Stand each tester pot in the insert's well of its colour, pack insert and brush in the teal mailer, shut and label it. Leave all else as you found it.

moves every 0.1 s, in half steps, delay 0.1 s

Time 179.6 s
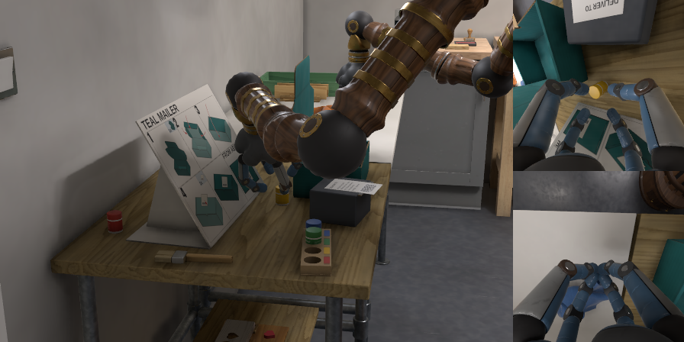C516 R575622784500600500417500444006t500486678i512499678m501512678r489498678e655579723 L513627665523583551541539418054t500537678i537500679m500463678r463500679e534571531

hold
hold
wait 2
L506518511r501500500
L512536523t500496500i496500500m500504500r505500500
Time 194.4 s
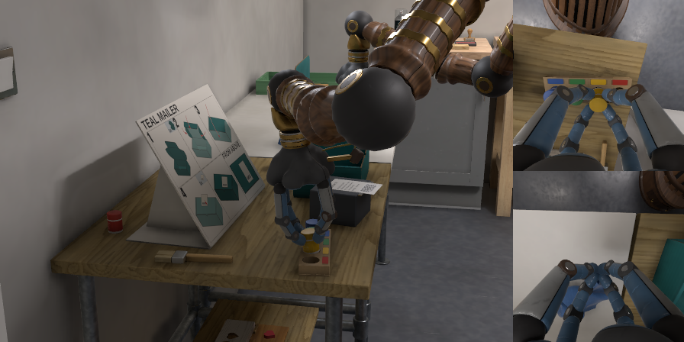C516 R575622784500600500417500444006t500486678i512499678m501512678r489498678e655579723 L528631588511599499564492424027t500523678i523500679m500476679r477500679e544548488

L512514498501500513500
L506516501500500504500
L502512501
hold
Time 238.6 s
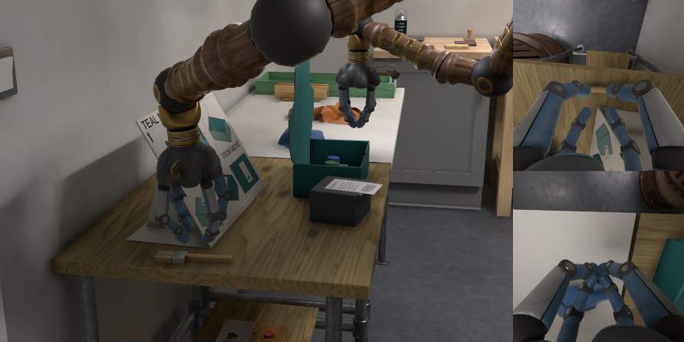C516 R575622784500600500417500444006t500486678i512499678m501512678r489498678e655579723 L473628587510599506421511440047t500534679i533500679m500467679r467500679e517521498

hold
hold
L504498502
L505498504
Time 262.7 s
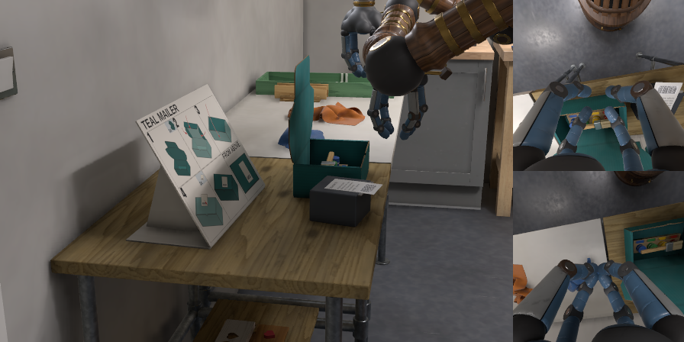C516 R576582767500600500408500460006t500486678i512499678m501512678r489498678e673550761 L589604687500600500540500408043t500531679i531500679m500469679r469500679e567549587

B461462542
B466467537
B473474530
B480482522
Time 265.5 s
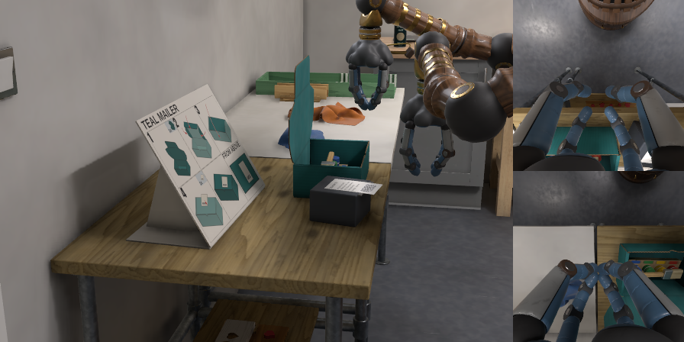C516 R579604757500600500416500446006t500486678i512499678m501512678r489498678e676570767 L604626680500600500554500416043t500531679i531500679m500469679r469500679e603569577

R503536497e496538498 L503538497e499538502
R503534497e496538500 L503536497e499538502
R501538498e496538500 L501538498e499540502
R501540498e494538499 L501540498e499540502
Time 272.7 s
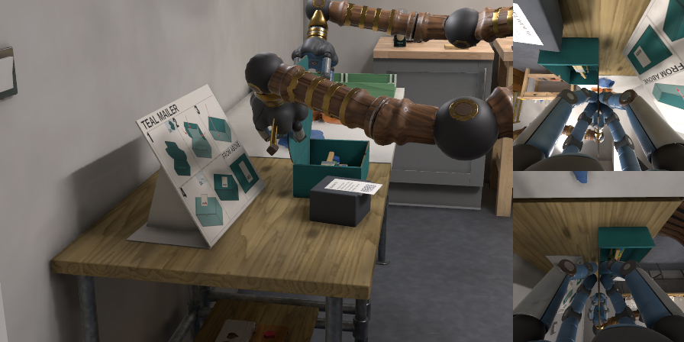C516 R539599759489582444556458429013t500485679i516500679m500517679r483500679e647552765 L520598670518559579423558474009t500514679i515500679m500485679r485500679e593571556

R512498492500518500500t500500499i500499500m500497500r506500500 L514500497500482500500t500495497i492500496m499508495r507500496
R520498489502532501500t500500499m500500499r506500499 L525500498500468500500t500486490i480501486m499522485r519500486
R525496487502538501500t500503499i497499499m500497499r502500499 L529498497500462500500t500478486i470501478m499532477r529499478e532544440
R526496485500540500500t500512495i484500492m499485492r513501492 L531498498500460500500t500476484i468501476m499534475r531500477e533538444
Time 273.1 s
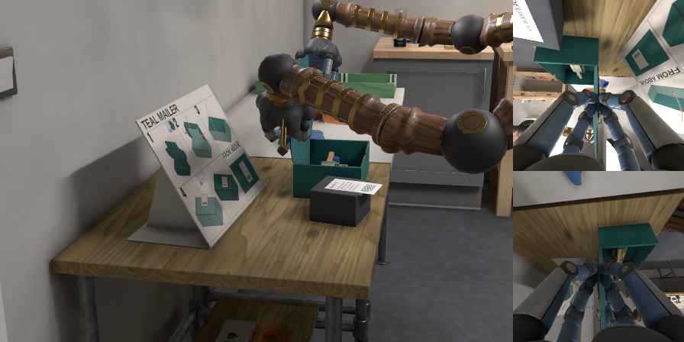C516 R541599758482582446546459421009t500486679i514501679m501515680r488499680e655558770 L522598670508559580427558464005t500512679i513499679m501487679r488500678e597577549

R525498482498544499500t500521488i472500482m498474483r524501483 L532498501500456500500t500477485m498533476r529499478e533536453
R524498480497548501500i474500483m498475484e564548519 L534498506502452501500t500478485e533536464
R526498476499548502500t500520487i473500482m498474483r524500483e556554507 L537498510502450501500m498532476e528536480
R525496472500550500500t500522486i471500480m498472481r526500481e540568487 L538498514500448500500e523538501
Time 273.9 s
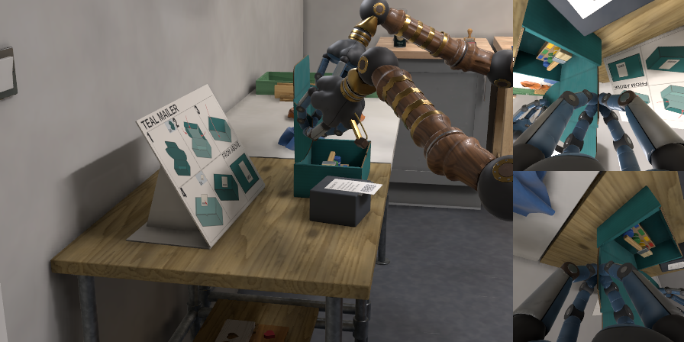C516 R550599751450583474481460410004t500489679i511501678m501512678r490499678e681583774 L534598673452560564469557424002t500511678i511499678m501489678r490501677e609593539

R514502458500560504500 L531502535502436505500
R514504454501564507500 L532504536501432507500
R516508453501564513500 L537510536504432515500
R520516454501562522500e511560455 L540518535509436524500e516520614
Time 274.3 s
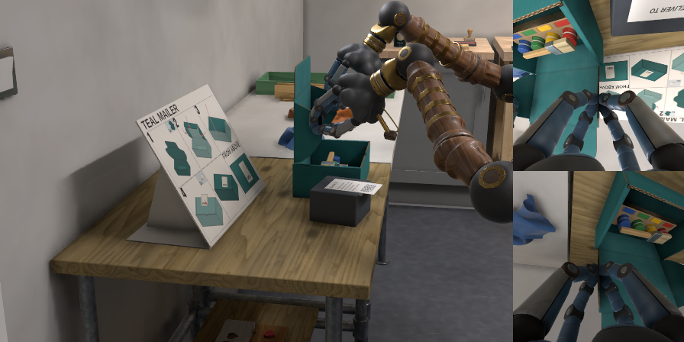C516 R553600744441581499445458428003t500489679i511501678m501512678r490499678e683593768 L540599679427558537505558419002t500511678i511499678m501489678r490501677e611601560

R527526464503542534500e546572454 L541526522512454533500
R530532476507522540500e584592442 L541534507510474542500
R531534483507510540500e600598425 L537536496509488541500
R526532490510498533500e599580432 L525534491504500537500
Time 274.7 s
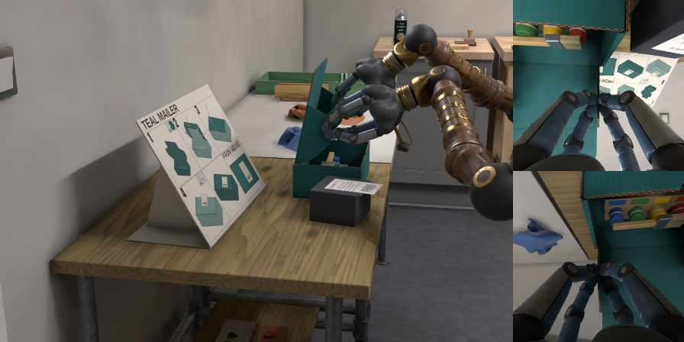C516 R557604738427565521436444448003t500489679i511501678m501512678r490500678e693610757 L547603683408537513517568429002t500511678i511499678m501489678r490501677e617608575

R522530499512488527500e595558447 L518532488500510530500i470504478m498532476r529498478e541540457
R519530502513486525500e591542456 L515530485499514528500e554546451
R518528503514486523500e586522478 L515528485497514527500e547536451
R513520501511490516500i468497476m498468477e558504497 L511520490498510521500
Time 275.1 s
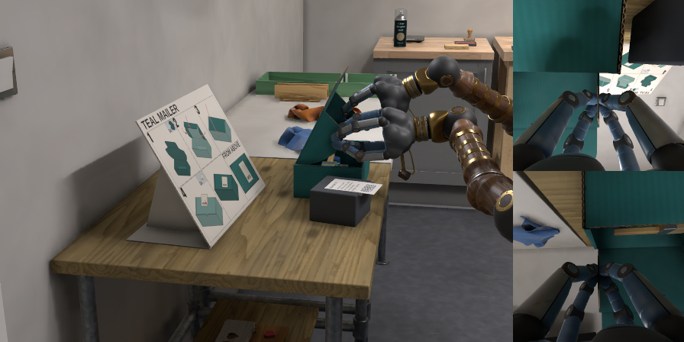C516 R562609738413545521452435440003t500489679i511501678m501512678r490500678e714623745 L552609681403514518497572430002t500511678i511499678m501489678r490500677e627617566

L504510495
R503502499500498500500 L501502498
hold
hold
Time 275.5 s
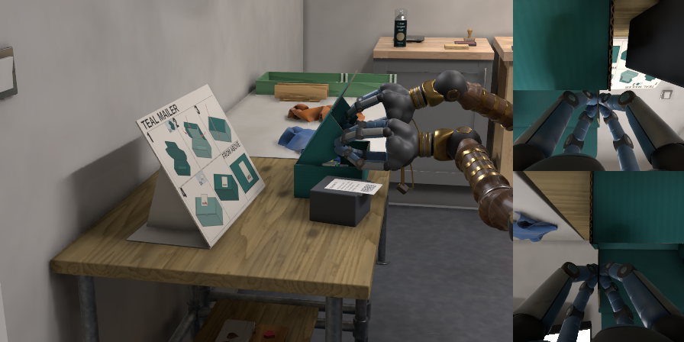C516 R563612738409538519460435436003t500489679i511501678m501512678r490500678e722624744 L553612680403505522488570430002t500511678i511499678m501489678r490501677e630619562

R502500496t501522486i470497479m498471480r528500480
Rt500510494i486499492m499486492r513500492
Rt500499500i501500500m501500500r500501500
Rm500501500r499500500 Li470505478r529497478
Rt500499500i501500500m500501500r499500500
Rt500499499i501500499m499501499r498500499
Rt500497499i503499499m500503499r497500499
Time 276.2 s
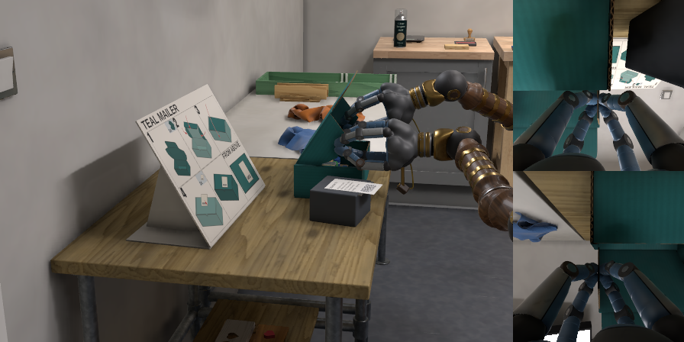C516 R563612738409538518460435436009t500486679i513502679m501515679r487499679e722624745 L553612680403505522488570430002t500511678i511499678m501489678r490500677e630619562

Rt500490499i511499499m499509499r489501499
Rt500482499i516499500m499514500r482501500
Rt500477499i519499501m499518501r478501501
Rt500482500i519499501m500519501r480500501 Lt501478485i470506478m497532476
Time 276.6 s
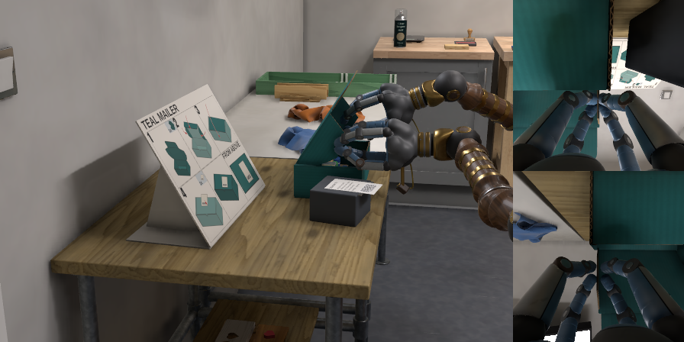C516 R563612738409538518460435436025t500477678i521501678m500521678r479500677e722624745 L553612680403505522488570430002t500511678i511499678m501489678r490500677e630619562

Rt500485501i518499501m500520501r482500501
Rt500486501i519500500m500520500r483500501
Rt500484501i519500500m500520500r483500501
Rm500513500r487500500
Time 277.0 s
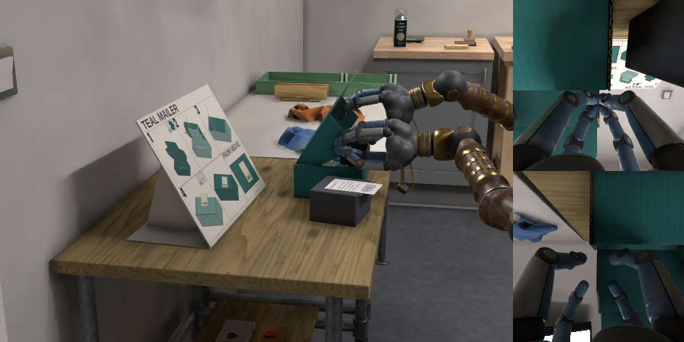C516 R563612738409538518460435436075t500452679i546500679m500547679r453500679e722624745 L553612680403505522488570430002t500511678i511499678m501489678r490500677e630619562

hold
R501498498m500502500
Rr499500500 Lt501478485i470507478r529496478
hold
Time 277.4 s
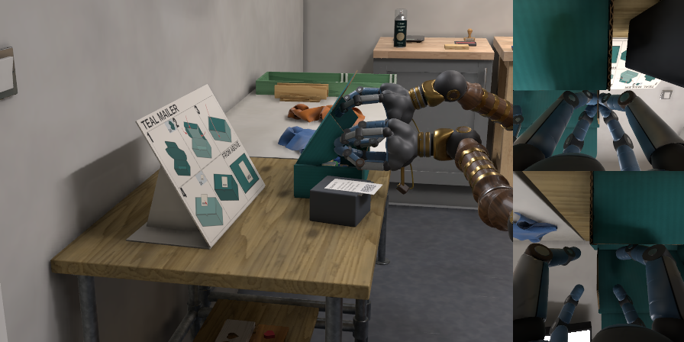C516 R563612738409538518460435436094t500443679i557500679m500557679r443500679e722624745 L553612680403505522488570430002t500511678i511499678m501489678r490500677e630619562

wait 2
R509496499
R518492499
R540482502
R562474507
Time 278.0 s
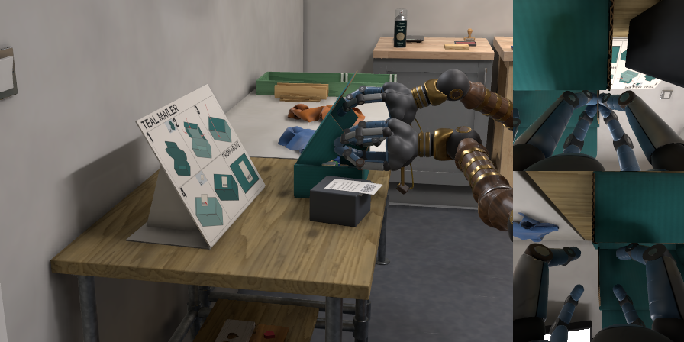C516 R566611738409538518460435436094t500443679i557500679m500557679r443500679e724624745 L553612680403505522488570430002t500511678i511499677m501489678r489500677e630619562

R555458500499500493500e518494508 Lt501478485i470508478r529495478
R530442487496500483500e458486526
R513434475495500476500
R507432473494500473500
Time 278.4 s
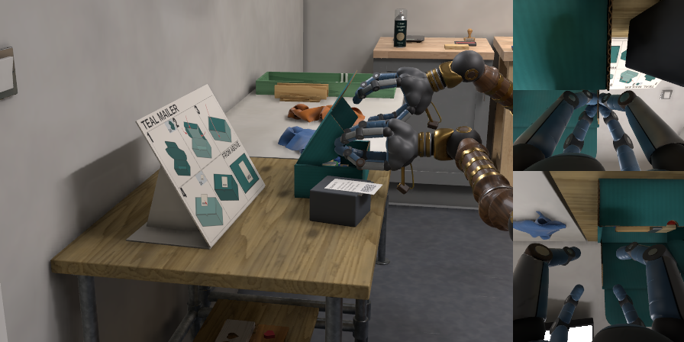C516 R576601738413545518455437437094t500443679i557500679m500557679r443500679e727622747 L553611680403505522488570430002t500511678i511499678m501489678r490500677e630619562

R510428472495500472500
R510426472495500472500
R510424472495500472500
R505418469494500469500
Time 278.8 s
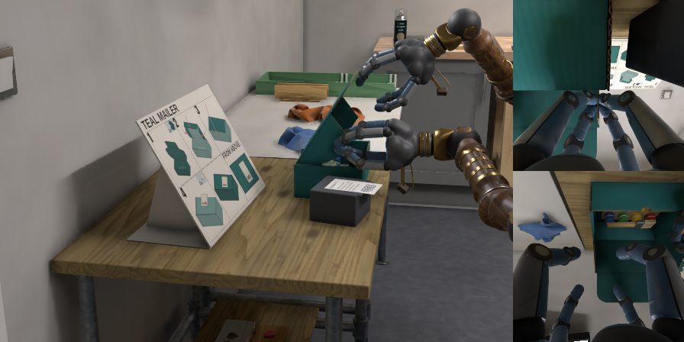C516 R578587732424563515442445440094t500443679i557500679m500557679r443500679e705609762 L553612680403505522488570430002t500511678i511499678m501489678r490500677e630619562

R499412467493500466500e366378547
R493410466494500465500 Lt501478485i470509478
R476420474495500465500
R459430480495500467500e390388498
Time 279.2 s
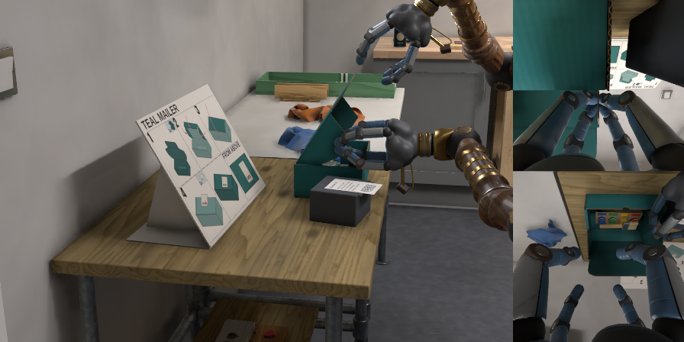C516 R578570726442581512430458442094t500443679i557500679m500557679r443500679e678584772 L553611680403505522488570430002t500511678i511499678m501489678r490500677e630619562

R450436480492500468500e407376499
R440452478493500466500e416374492
R429472478494500465500e419384476
R422490473492500462500e423398462
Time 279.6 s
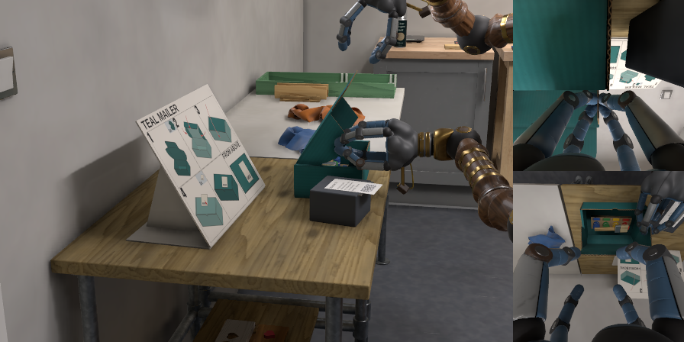C516 R566559722466594507421476444094t500443679i557500679m500557679r443500679e656558772 L553612680403505522488570430002t500511678i511499678m501489678r490500677e630619562

R426524466491500461500e431406457
R431556459491500461500e436412451
R440568463492500464500e439424443
R445568465492500468500e440438433 Le497498501
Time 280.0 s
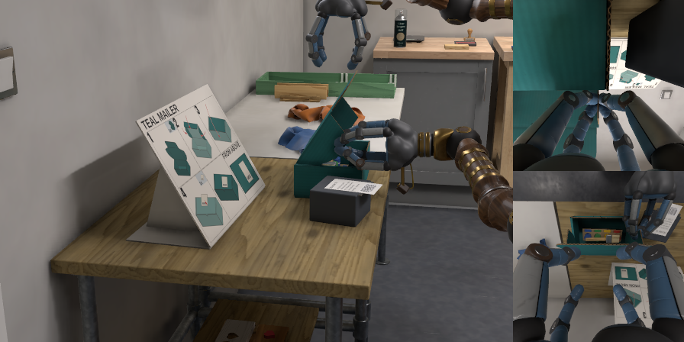C516 R551567714497600501417498445094t500443679i557500679m500557679r443500679e640536762 L553612680403505522488570430002t500511678i511499678m501489678r490500677e630619562

R457562468494502473500e447454431 Lt501478485i471510478r529494478e498496499
R492540477497500486500e479468469
R527522488e512480514
R541518496e522488529
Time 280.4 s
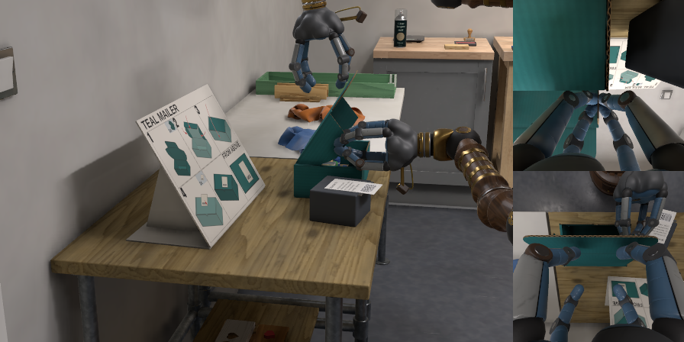C516 R546578709515599497417511445094t500443679i557500679m500557679r443500679e631524750 L553612680403505522488570430002t500511678i511499678m501489678r490500677e630619562

R537526494e519504526 Le499498502
R527532492e511518516
R523538492
R518542495
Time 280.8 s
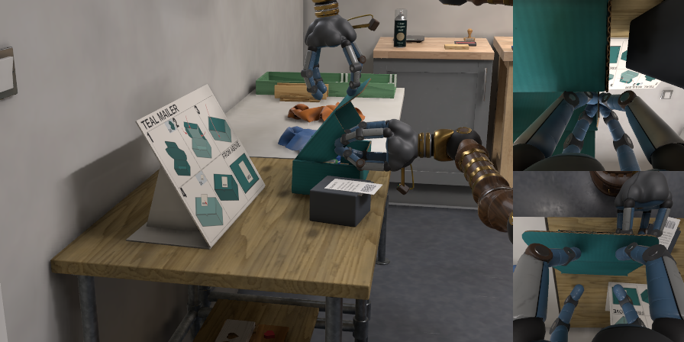C516 R552583708514599497417510445093t500444679i555500678m500557679r443500679e635523756 L553612681403505522488570430002t500511678i512500678m502489678r490501677e630620562

R511542496t500498500i503499501 Lt501477484i470509477m495531477r528494479
R506544496 Lt501477484
R503540499t500499500i505499502 Lt501477484
R503528499t500501500i505499503 Lt501477484
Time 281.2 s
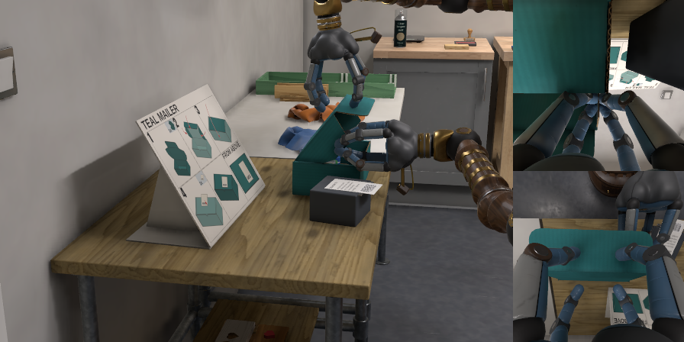C516 R554591707514599496417510445095t500442679i554500677m500557679r443500679e636528758 L553612681403505522488570430002t500511678i512501678m502490677r490501677e630620562

Rt500501500i505500503 Lt501477484m494530477
Ri503501502 Lt501477484
Lt501477484
Lt501483489i478504485m496522485r520496486
Ri500502500 Lt500495497i493502496m499507496r506498496
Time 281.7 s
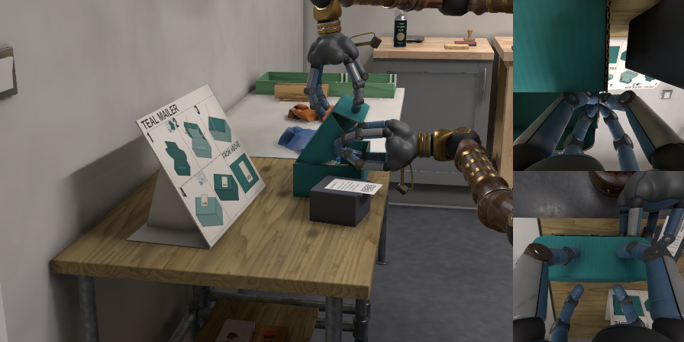C516 R554593707514599496417510445094t500443679i559499680m500557679r443500679e637530758 L553612680403505522488570430002t500511678i512500678m501489678r490501677e630620562

Lt500501500i501500500m500499500r499500500
Ri499502500 Lt500501500i501500500m500499500r499500500
Ri498502500 Lt500501499i501500499m499498499r499499499
Lt500501499i501500499m499498499r498499499
Ri497502500 Lt500503499i503500499m499496499r497499499
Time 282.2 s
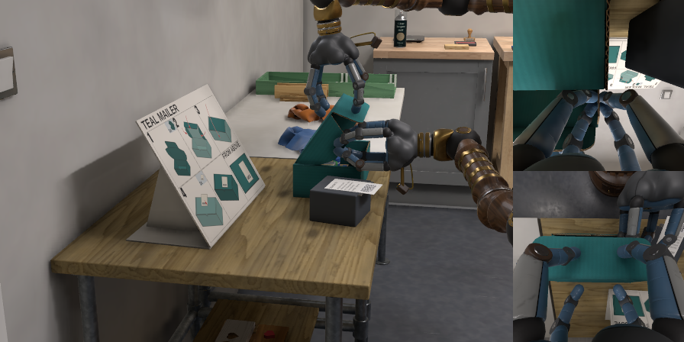C516 R554593707514599497417510445094t500443679i559499679m500557679r443500679e636530758 L553612680403505522488570430007t500515679i515500679m502488678r487502678e630620562

Lm499495500
Li501500500m499495501r498499500
Ri496503499 Lm499495502r499500500
hold
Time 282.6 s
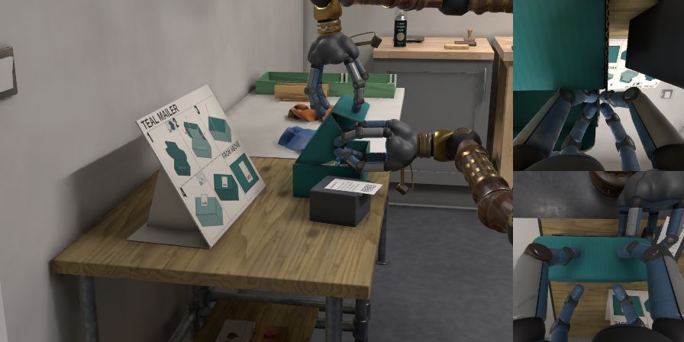C516 R554592707514599496417510445094t500443679i559499679m500557679r443500679e636530758 L553612680403505522487570430012t500517678i517500677m502486676r485501677e630620562

Ri495503499 Lt500499500m498496502
L502498496r501500500
Ri495503499 L501498494
Ri494503499 L504498491
L516496489
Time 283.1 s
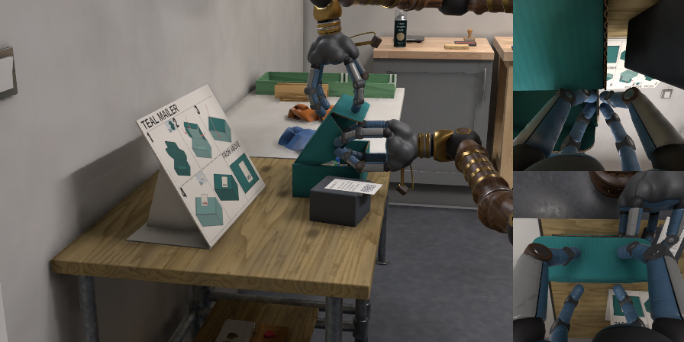C516 R554593707515599497417510445094t500443679i559500679m500557679r443500679e636530758 L553612680403505522487570429014t500516678i517500678m502483678r485501677e630620561

Ri494503500 L530494487
Ri493503500 L542496483m498499500
R500506500 L548500479502498494500i498501499
R497512501501500498500 L533508473514494478500m499502499e531520494
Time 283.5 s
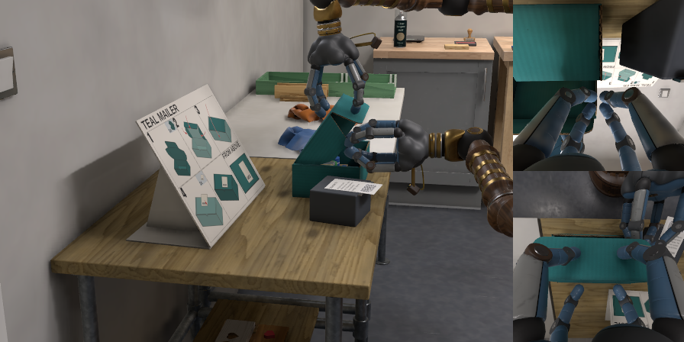C516 R554593707514599497417510445094t500443679i558501679m500557679r443500679e636530758 L560611677403506522488570430016t500516678i517500678m501481679r485501677e634622559

R497518501i494502499 L518520473522492464500t500501500i501500500m500501500r498500501e532520501
R497520501501500503500i494501499 L502522479513494464500t500502501i502500501r497500502
R497518501503500508500 L494520489500498474500m500500501r497499502
R497518501505500509500i495500499 L493518495497500481500i501499501
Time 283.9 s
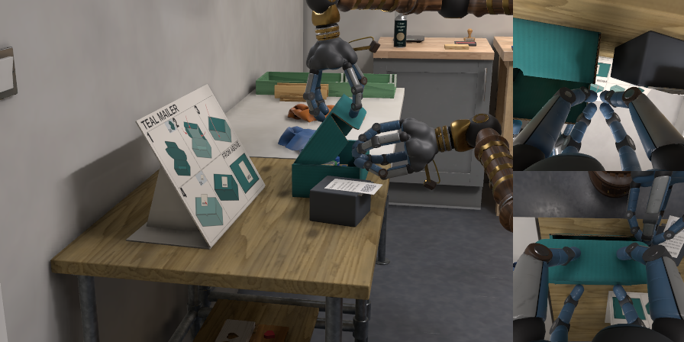C516 R553596707515599496417510444094t500443679i556501679m500557679r443500679e636532757 L563616672405526520508577437016t500518678i517501678m500482678r483501678e640626559

R497520501503500508500 L498516499497500486500m500499500
R497520501 L501512498r499500500
R497520501502502505500i496500499 L501510498499500497500i501501501
R496518500 Li503503501
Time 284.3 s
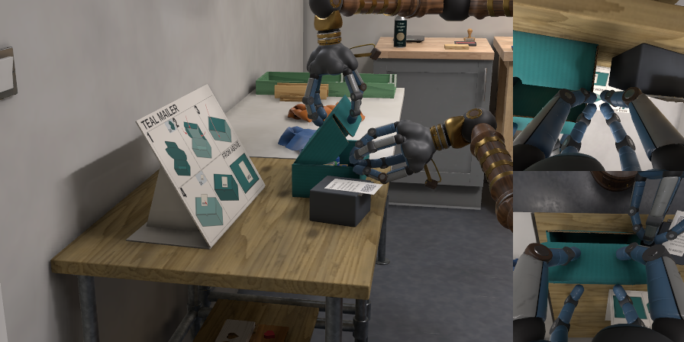C516 R552600708511599497417507445094t500443679i555501679m500557679r443500679e637534759 L562619672408534519514575436017t500518679i516497677m500481678r482500679e640626560

R497516501i497500500 Li505504502
Li506505503
Ri498501500 Li507506503
Ri499501500 Li508507504
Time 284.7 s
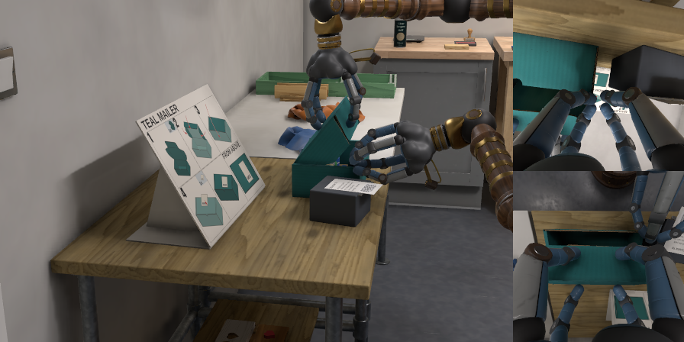C516 R552602708509600497416506445095t500443679i554500678m500557679r443500679e637535759 L562620672408534519514575436017t500518679i515496677m500481679r482500679e640626560

Li509508504
R503506499503500503500i500501500
R506510501503500508500m501499500 L502504496i510509504
R513514499504502515500i501501500 Li511510504
R520522498507502525500e536512537 L501504498i511511505
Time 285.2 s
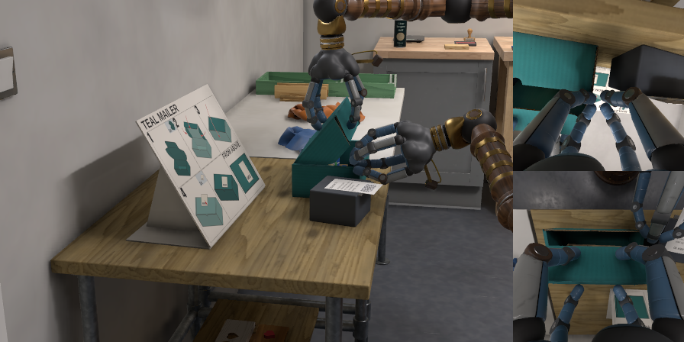C516 R553603708503600499416503446095t500443679i556500678m500558679r443500679e640536762 L562620672408534520514576436017t500518679i516496677m500481679r482500679e640626559

R528528497506500531500e549516547 Li511512505
R528532495507500534500m500498500e552520546 Li512512505
R529534493507498534500m500497500 Li512513505
R525534491508498532500i499501501 Li513513505
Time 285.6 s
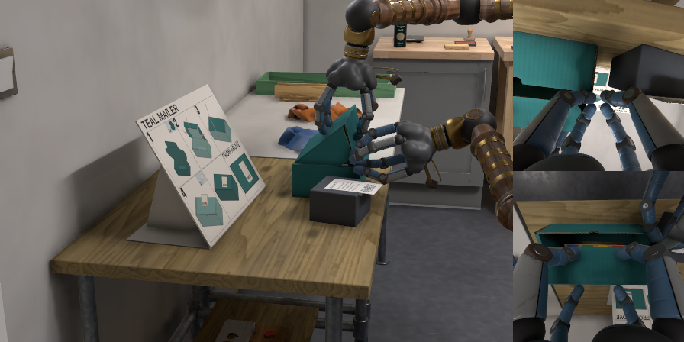C516 R557608707482598504417487446096t500443679i557500679m500559679r443501679e648538770 L562620672408534520514576436017t500518679i516497677m500481679r482500679e640626559

R523532492507500529500t500501500m501496499 Li513514505
R518528495504500526500m502495499 Li514514505
R513522495502498520500i499501500r501498500 Li515515505
R508512497502498510500m503495499r502498500 Li515515506
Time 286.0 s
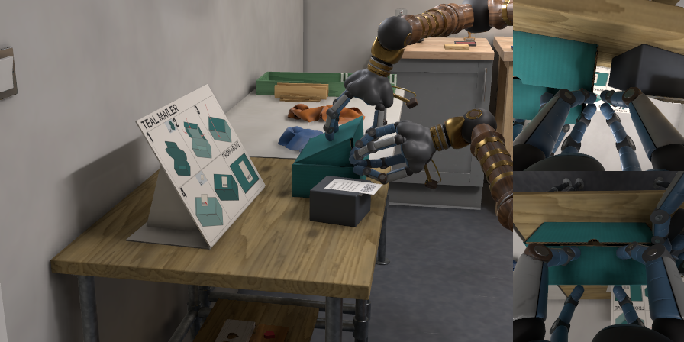C516 R560614707462592508421472445095t500443679i557500680m499558679r442501679e658544776 L562619672408534520514576436017t500518679i516498677m500481679r482500679e640626560

Rr502497500 Li516515506
Li516516506
Ri499501499r503497499 Li516516506
Rm504495499 L501498498500500500500i517517506
hold
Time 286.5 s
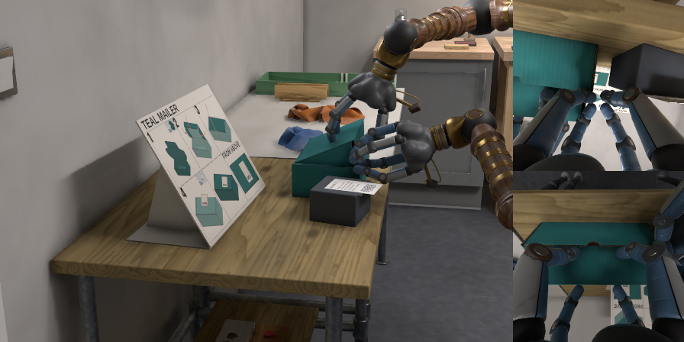C516 R561615707459591509422470445095t500443679i557500679m499558679r442501679e659545777 L562619672408533520514576436018t500518679i517498678m500481679r482500679e640626560

Ri498501499 Li516515505
Rm504495499r504497499
Rr504497500 Lt500502500i517514504m500498500r498500500
R506504496 Lt500508500i524513504m500493500r492500500
R511506496501500498500t500502499m505495499 Lt500512500i530513503m500488500r488500500
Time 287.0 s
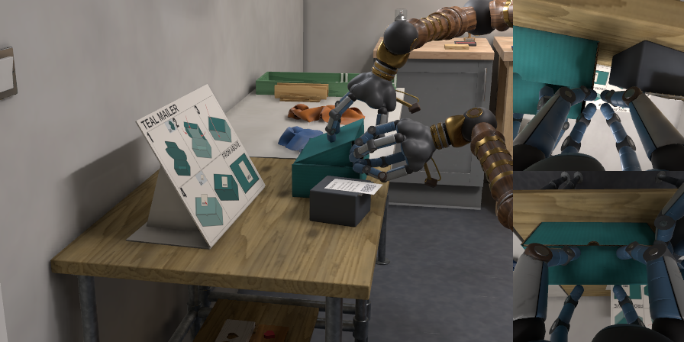C516 R561615707459591509422470445095t500443679i557500678m499557679r442500679e659545777 L562618672408533520514576437019t500519679i519501679m500480678r481500679e640626560

R513508495499500493500i498501500 L506494492496500498500i532512503
R515508496497500486500m505494499 L512480483494502498500i532512504m500491501
R513510495497498481500r505497499 L516470483482510501500i527512504
R511512494496498479500t500500501i500500501 L517466486468518504500m500498501
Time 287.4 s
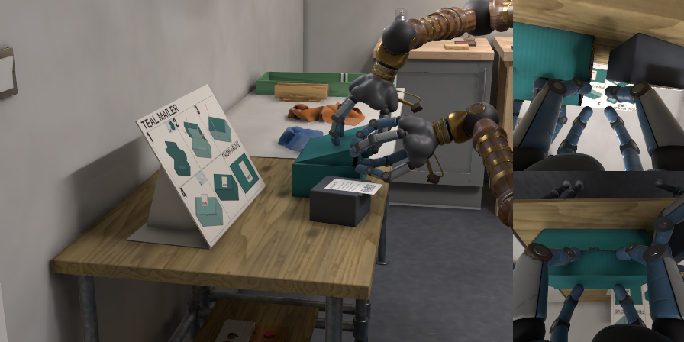C516 R563616706465593508420475446092t500444678i556501678m502556678r444499679e659546777 L563615670408534520513574434041t500530679i539506679m500469678r470500679e640626559

R509516495496500479500t500499501i501499501m501497500r502499500 L519468482462522508500i506506501e452462464
R509520495495500481500 L520476478460526507500i485491499m500501500e450458454
R506518496497500486500t500499500m500499500r501500500 L523488471460526507500i480489498m500501500e458460447
R505516498498500488500m499501501r501500500 L526496465460526507500i482488498
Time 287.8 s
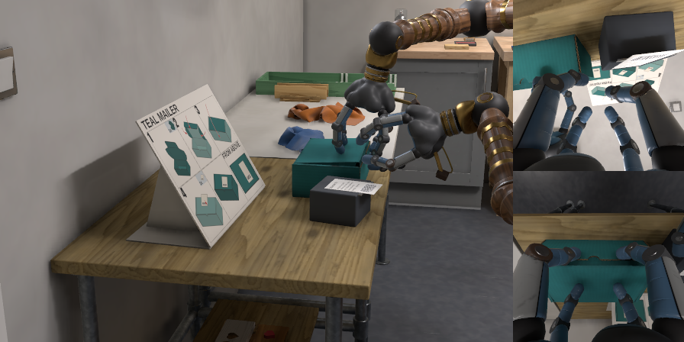C516 R565621706479598504417485446089t500444679i556500679m503553678r445498679e656546775 L567609666411536526496553415042t500531679i545509681m500468679r469500679e631619551

R503514497m497503501r500501500 L526502461460526507500i490494498
R503512497m497504501e495502496 L524504460458524506500
R503510499r499501500 L523506462458524506500
Rm498505501 L520508463458526506500
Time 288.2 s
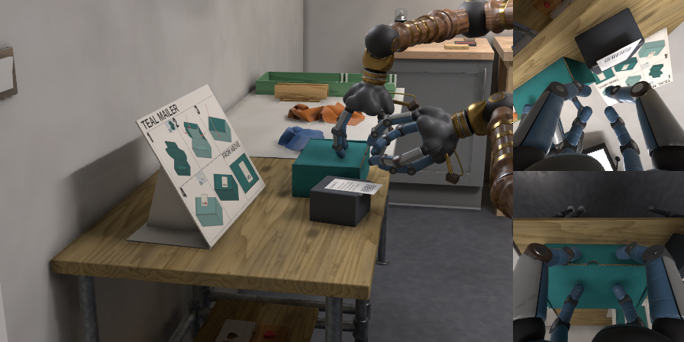C516 R566622705482598504417487446091t500443679i556500679m501554678r444499679e655547774 L573610658414540531477524406042t500531679i532500679m500469679r469500679e624610538

Rm498505501 L516510463460526507500
L513512464460524507500
Rm498506501 L511514465458524506500
Rr500501501 L507516468459526504500e461422464
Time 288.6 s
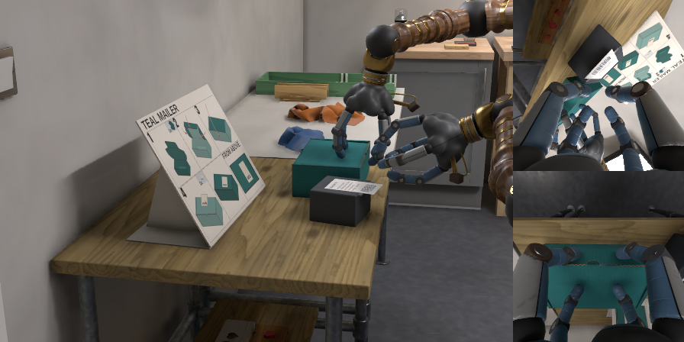C516 R566622705482598504417487446091t500443679i556500679m501554678r444499678e655546774 L577613651418545535458493409042t500531679i532500679m500469679r469500679e616597526

Rm497507502 L502520470461526505500e463420469
Rr499501501 L499524471460524507500
Rm498507502 L497526472460524507500
Rr499501501 L493528475459526504500
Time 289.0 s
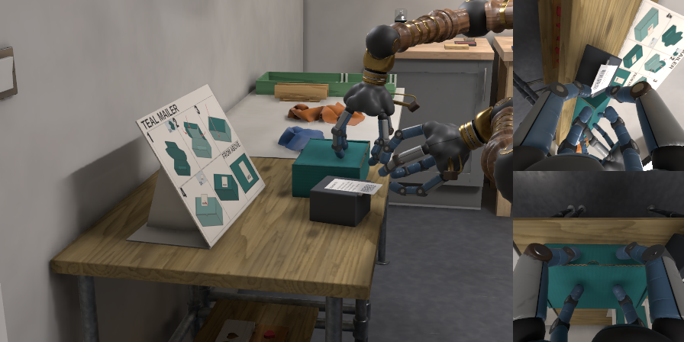C516 R566622705482598504417487446093t500443679i556500679m500556678r444499678e655546774 L577618644422552535443464426042t500531679i532500679m500469679r469500679e608580519

L489530476459526504500
L488530477463524506500
L492518483477514503500
Rr499502502 L499506493491504501500
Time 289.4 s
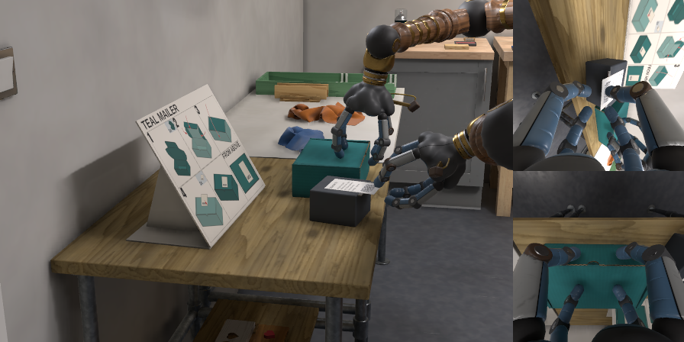C516 R566622705482598504417487446094t500443679i556500679m499556678r444499678e655546774 L575625639425558533434443450042t500531679i532500679m500469679r469500679e602564518

Rm499507502
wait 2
Rr498501501
Rm500504502 L500498500
hold
Rm501504501 L502498501
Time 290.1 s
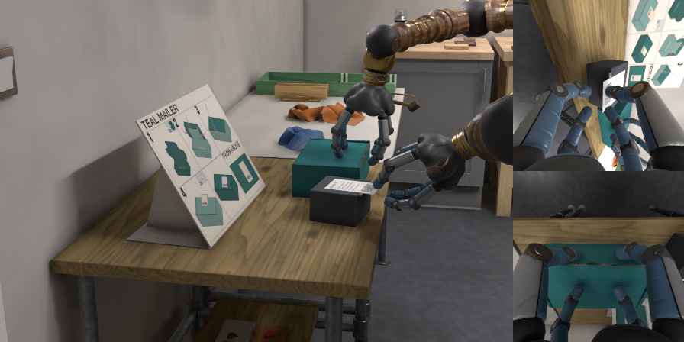C516 R566622705482598504417487446096t500443679i556500679m499558679r444500679e655546774 L575625639426558533434443452042t500531679i532500679m500469679r469500679e601562518

Rm501504501
Rr497502501
Rm501503501
R500504500t500505500i494500500m501495500r505501500 L494500504t500495500i494500500m500505500r504500500
R500492500t500511500i488500500m501489500r511500500 L480502515500502500500
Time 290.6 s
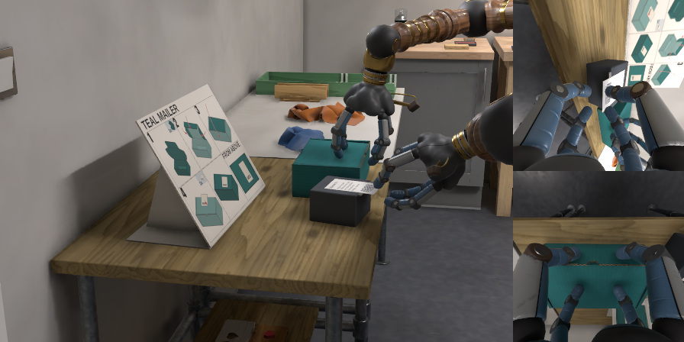C516 R566622705482598504417487446095t500444679i556500679m499558680r444500679e655546774 L574625639426558533434443452040t500530679i531500679m500470679r470500679e601562518

R498482499t500512500i487500500m501487500r513500500 L473504521t500495500i494500500m500506500r504500500
R498474499t500512500i487500500m500486500r513500500 L475502518t500495500i494500500m500506500r505500500
R495468502t500512500i487500500m500486500r513500500 L481500509t500495500i494500500m500506500r505500500
R484464506t500512500i487500500m500486500r513500500 L489498504t500495500i494500500m500506500r505500500
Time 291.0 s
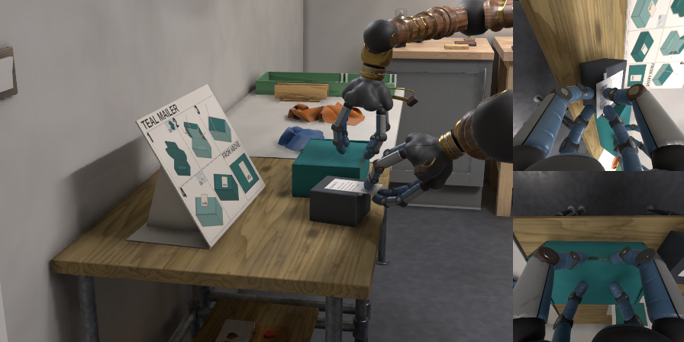C516 R565619706483598504417488446068t500457679i542500679m500544680r457500679e654545774 L569626643426559533433443452028t500524679i524500680m500476679r475500679e600562521

R471464511501500498500t500512500i486500499m500486499r513500499 L495498502t500495500i493500499m500506499r505500500
R458468517500500496500t500510500i491500499m500489499r510500499e473474482 Lt500495500i493500499m500506499r505500500
R453470519t500504498i493500497m500493497r507500497 L501500498t500495500i494500500m500506500r505500500
R453468519501500498500t500502500i498500500m500498500r501500500 Lt500494500i495500500m500505500r500500499
